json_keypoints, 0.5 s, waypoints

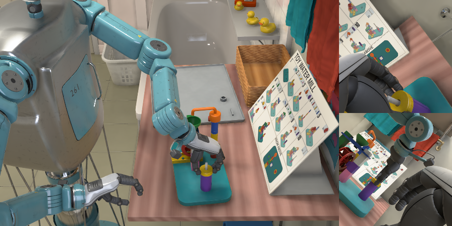R 310 -205 98, 60 30 -74, 66 34 67, 36, tips 15 21 125, 21 72 125, 5 73 126. L 507 -75 99, 0 0 -100, -93 -37 0, 32, tips 16 -22 124, 21 -69 125, 4 -69 125. Base. Camera 578 -925 930, -16 79 -59, 98 18 -4
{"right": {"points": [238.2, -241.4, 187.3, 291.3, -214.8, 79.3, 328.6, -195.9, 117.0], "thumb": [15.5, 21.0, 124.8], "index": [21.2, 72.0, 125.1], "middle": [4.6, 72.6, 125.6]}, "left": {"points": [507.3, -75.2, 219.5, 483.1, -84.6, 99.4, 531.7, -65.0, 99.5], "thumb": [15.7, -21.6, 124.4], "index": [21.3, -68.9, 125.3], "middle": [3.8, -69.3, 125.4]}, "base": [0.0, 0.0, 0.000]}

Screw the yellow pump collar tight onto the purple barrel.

{"right": {"points": [238.6, -240.9, 187.7, 291.6, -214.4, 79.7, 328.9, -195.5, 117.3], "thumb": [15.3, 21.0, 124.8], "index": [21.1, 72.8, 125.1], "middle": [4.4, 72.5, 125.1]}, "left": {"points": [505.5, -73.9, 218.1, 491.2, -62.4, 98.2, 518.6, -85.3, 98.0], "thumb": [16.7, -39.6, 120.4], "index": [20.9, -59.6, 123.1], "middle": [3.8, -63.2, 123.4]}, "base": [-0.6, 0.4, 0.000]}
